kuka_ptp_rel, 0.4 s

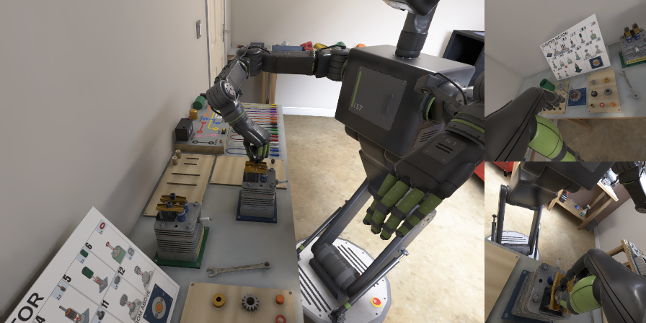R joints 90 33 -94 85 128 -84 -89, 425 -94 178, -1 1 -100, -74 67 1, 3, tips 15 33 124, 15 59 127, 6 43 74, -10 40 66, -22 39 59. L joints 55 71 -16 123 76 -102 37, 404 345 339, 0 0 -100, -100 0 0, 96, tips 15 12 123, 21 -106 124, 4 -106 125, -13 -107 122, -28 -104 102. Torso joints 444. Base. Camera 780 530 652, -36 -74 -56, -90 43 2

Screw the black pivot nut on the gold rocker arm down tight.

R: PTP_REL {A1 1.24, A2 10.51, A3 -1.89, A4 13.71, A5 -6.07, A6 21.21, A7 28.64}
R: GRIP(0.0)
R: SET_thumb({thumb_x 1.7, thumb_y 10.7, thumb_z -4.8})
R: SET_index({index_x 3.3, index_y -18.7, index_z -5.5})
R: SET_middle({middle_x 0.4, middle_y 0.0, middle_z -2.3})
R: SET_ring({ring_x 0.0, ring_y 0.0, ring_z -3.1})
R: SET_little({little_x 0.8, little_y -0.2, little_z -2.0})
L: PTP_REL {A1 -0.45, A2 0.20, A3 0.12, A4 0.24, A5 -0.03, A6 0.32, A7 0.11}
SET_torso({t1 1.6})
